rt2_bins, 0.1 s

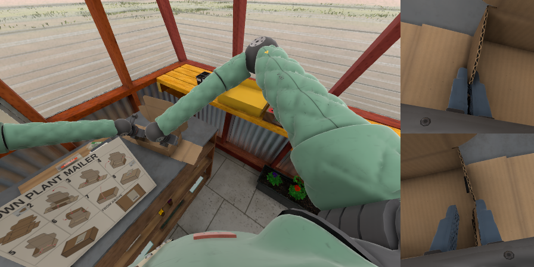R 650 28 872, 40 -27 -88, -57 -83 0, 24. L 794 198 824, 47 -33 -82, -58 -82 0, 3. Base. Head -13 47. Camera 142 -14 1477, 66 -15 -74, -22 -98 0

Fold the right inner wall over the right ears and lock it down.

0 120 119 136 134 138 128 220 128 129 128 128 128 128 255 128 128 128 128 128
